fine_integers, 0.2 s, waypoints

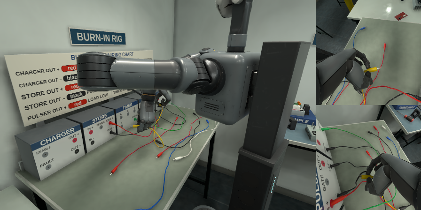R 517 -45 126, 42 23 -88, -50 -75 -44, 0, tips 14 32 108, 24 52 110, 6 45 64, -14 42 57. L 335 258 135, 47 2 -88, 82 -38 43, 0, tips 17 -34 107, 25 -56 108, 6 -45 63, -14 -43 56. Base. Camera -243 677 495, 69 -64 -33, -68 -73 0
51664,-4517,12643,-25936,8584,-4747,0,1411,3247,10774,2434,5202,10999,560,4461,6360,-1352,4241,5652,33534,25790,13526,23403,15752,6087,0,1688,-3411,10736,2474,-5565,10832,560,-4497,6315,-1359,-4304,5603,0,0,0

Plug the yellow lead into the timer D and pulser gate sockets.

52287,-4945,12259,-25823,7499,-4405,0,1988,5100,9824,2334,3403,9598,560,4463,6350,-1328,4163,5694,36218,22138,13433,23528,14650,5949,0,1954,-4125,10431,2370,-4837,10348,560,-4448,6351,-1343,-4260,5641,1,0,4
